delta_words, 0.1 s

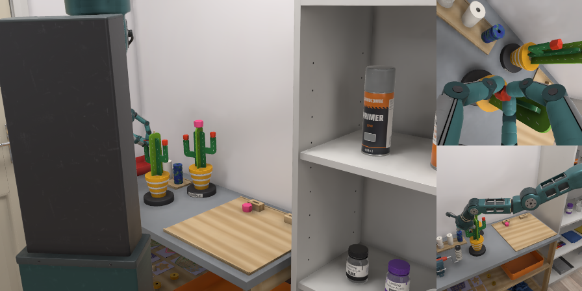R -273 506 1718, 63 73 25, 68 -37 -63, 10, tips 0 -16 152, 4 2 147, -16 9 152. Base. Camera 724, -1 30 95, 100 3 0

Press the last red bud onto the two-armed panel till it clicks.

R down 2 tipaway 0 open 1t500499500i501500500m499500500 B500500500
